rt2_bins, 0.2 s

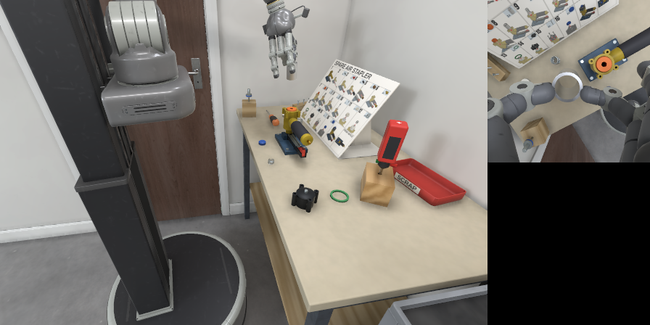R 553 198 1114, 32 -15 -94, -65 -75 -10, 30, tips 0 -29 160, 30 95 176, 0 24 160, -30 95 176. Base. Camera 121 -681 1295, 22 81 -54, 96 -27 -1

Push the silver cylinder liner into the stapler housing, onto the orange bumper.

0 119 98 107 122 134 124 230 128 128 128 128 128 128 128 128 128 128 128 128 128 128 128
